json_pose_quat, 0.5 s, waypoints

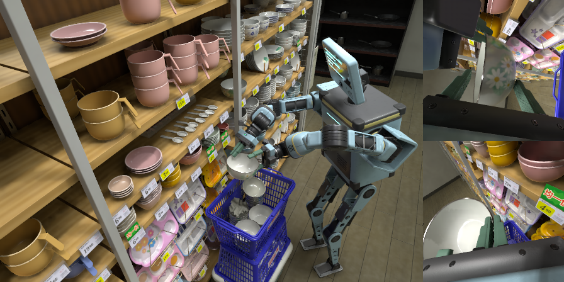R 672 35 1218, 78 30 -55, 32 -95 -7, 5. L 604 93 1186, 98 21 -7, -7 -3 -100, 82. Camera 961 1104 2113, -14 -80 -59, -97 22 -7
{"right": {"position": [0.672, 0.035, 1.218], "rotation": [0.107, -0.871, -0.124, -0.464], "gripper": 0.005}, "left": {"position": [0.604, 0.093, 1.186], "rotation": [0.527, -0.572, 0.456, -0.433], "gripper": 0.082}}

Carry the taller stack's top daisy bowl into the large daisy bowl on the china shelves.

{"right": {"position": [0.672, 0.035, 1.220], "rotation": [0.112, -0.870, -0.122, -0.465], "gripper": 0.000}, "left": {"position": [0.610, 0.098, 1.181], "rotation": [0.549, -0.550, 0.452, -0.437], "gripper": 0.078}}
